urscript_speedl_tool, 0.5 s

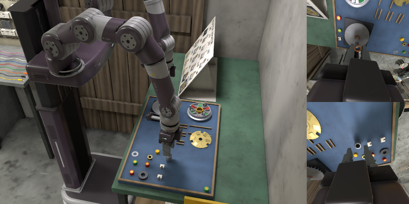R 42 911 793, -1 100 0, -37 0 -93, 37. L 34 830 1072, 0 100 -1, -22 -1 -98, 23. Base. Camera 1849, -1 65 76, 100 2 0

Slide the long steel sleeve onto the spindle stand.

speedl(in_tool([0.001, 0.000, 0.010, 0.00, 0.00, 0.02]), a=5) # right
rq_move(155) # right
speedl(in_tool([-0.004, -0.005, 0.006, 0.00, 0.00, 0.00]), a=5) # left
rq_move(214) # left
set_base([0.000, 0.000, 0.000])
